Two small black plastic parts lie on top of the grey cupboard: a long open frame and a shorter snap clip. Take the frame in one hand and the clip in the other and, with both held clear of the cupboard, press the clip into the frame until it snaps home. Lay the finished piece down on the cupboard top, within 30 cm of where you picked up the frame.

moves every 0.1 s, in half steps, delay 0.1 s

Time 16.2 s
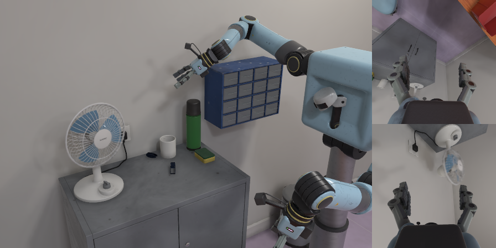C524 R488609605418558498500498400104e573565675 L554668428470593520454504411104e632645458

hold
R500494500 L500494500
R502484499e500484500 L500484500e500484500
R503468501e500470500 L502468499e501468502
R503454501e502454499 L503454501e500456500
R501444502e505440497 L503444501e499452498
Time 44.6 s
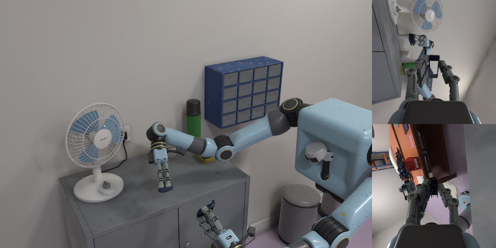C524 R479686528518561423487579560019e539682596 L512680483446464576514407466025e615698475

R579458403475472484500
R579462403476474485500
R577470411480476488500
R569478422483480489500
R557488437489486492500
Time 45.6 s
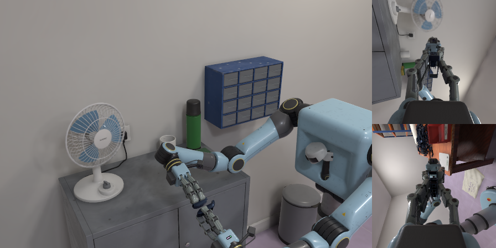C524 R508677492549536421486593534019e547683573 L512680483446464576514407466025e615698475

hold
hold
R501500497
R501500493
R502500492
R505500493
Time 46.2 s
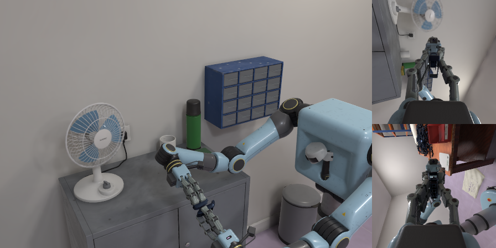C524 R508678491549536421487593534019e547683572 L512680483446464576514407466025e615698475

R505502493
R507502492
R507502492
R506502494
R507502492
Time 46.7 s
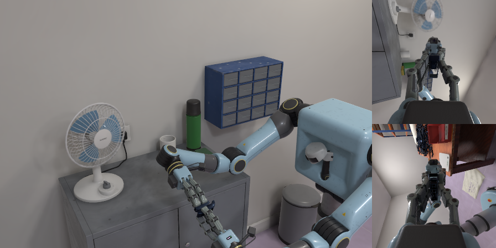C524 R509678489549536421486593534019e548683571 L513680483446464576514407466025e615698474

R509504491
R509504491
R505502493
R505502493
R507504492
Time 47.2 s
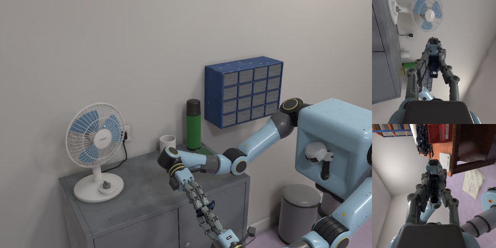C524 R511679488549536421486593534019e549684570 L512680483446464576514407466025e615698475

R507504492
hold
hold
hold
R501498502500502500510
R497496506500502500505
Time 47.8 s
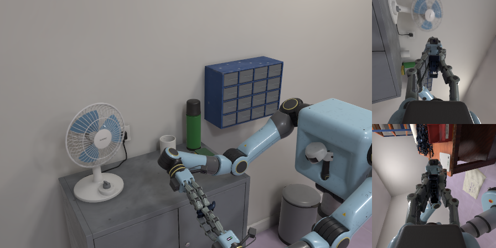C524 R511679487549536421487593534020e549684569 L513681482446464576514407466025e615698474

hold
R499498503500500500500
R499498503500496500500
R497498504500494500500
R497496504501494497500
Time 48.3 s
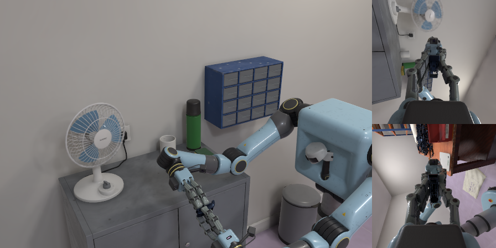C524 R510679488550536421486593533024e548684570 L512680483446464576514407466025e615698475

R498496505501494497500
hold
hold
R500498500
hold
R500498500500500500476
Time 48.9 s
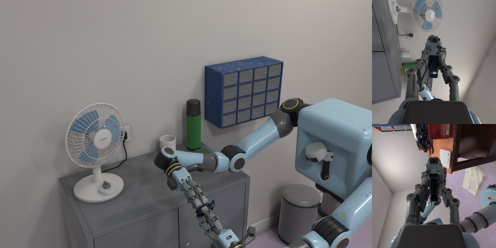C524 R510679489553535423487593533024e547680569 L512680483446464576514407466025e615698475

hold
hold
hold
hold
hold
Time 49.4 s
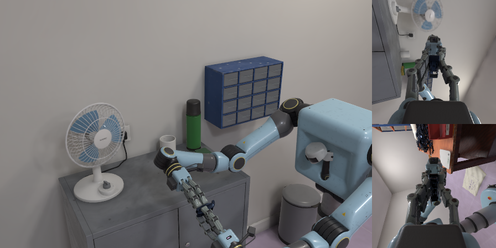C524 R510679489553535423487593533019e547680569 L512680483446464576514407466025e615698475

R504502495
R507504492
R510504490
R509504491
R510504490
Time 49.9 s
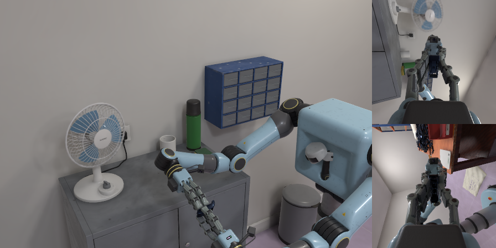C524 R511679487553535423487593533019e547681569 L512680483446464576514407466025e615698474

R511506487
R512506484
R516506483
R516506483
R517508482500498500500
